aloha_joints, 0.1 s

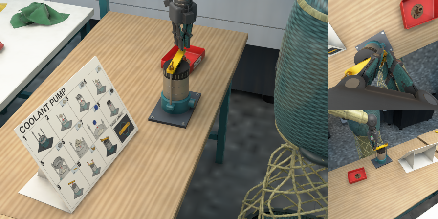R joints 134 40 50 130 -69 -64 -61, 544 -127 244, 0 -1 -100, -71 -71 1, 12. Torso joints 655. Camera 122 1357 1131, 25 -75 -61, -95 -31 0
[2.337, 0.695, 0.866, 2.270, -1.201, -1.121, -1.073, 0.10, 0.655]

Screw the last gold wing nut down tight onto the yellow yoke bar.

[2.334, 0.694, 0.863, 2.270, -1.205, -1.119, -1.071, 0.00, 0.656]
